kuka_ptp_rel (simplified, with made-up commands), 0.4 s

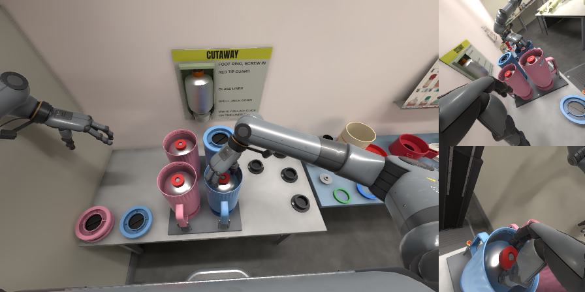R joints 43 45 -58 106 92 -70 -64, 440 -35 276, 1 0 -100, -50 86 0, 60, tips 17 8 124, 27 85 125, 6 85 125, -13 40 67. L joints 31 78 -32 84 117 -75 -73, 538 407 377, 0 0 -100, -22 98 0, 96, tips 16 12 122, 29 -105 124, 6 -107 125, -13 -41 66. Torso joints 801. Base. Camera 125 -4 869, 61 -3 -79, -5 -100 0

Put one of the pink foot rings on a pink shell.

R: PTP_REL {A1 1.37, A2 2.50, A3 2.87, A4 4.11, A5 2.06, A6 -1.96, A7 3.85}
R: GRIP(60.3)
L: PTP_REL {A1 2.23, A2 -2.04, A3 -1.19, A4 -2.18, A5 -2.80, A6 2.37, A7 6.01}
L: GRIP(72.5)
L: SET_thumb({thumb_x 0.3, thumb_y -14.1, thumb_z 1.0})
L: SET_index({index_x -1.3, index_y 14.3, index_z 1.1})
L: SET_middle({middle_x 0.0, middle_y 16.3, middle_z 0.0})
